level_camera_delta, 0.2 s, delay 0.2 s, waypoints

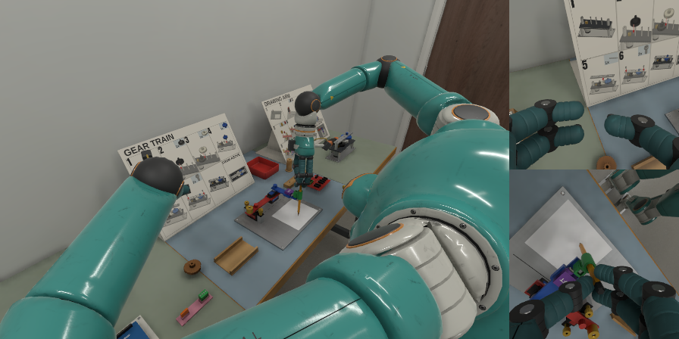R 132 445 671, -5 98 -20, 19 -19 -96, 0, tips 0 -8 145, 12 8 147, -12 5 145. L -224 358 478, -33 65 68, 90 0 44, 17, tips 0 18 129, 12 -17 131, -12 -16 130. Base. Camera 589, -1 51 86, 100 2 0

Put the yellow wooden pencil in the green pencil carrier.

R500500499500500500518t500489500i500510500m500512501 L500501500500500500501t500500500i500500500m500500500 B500500500
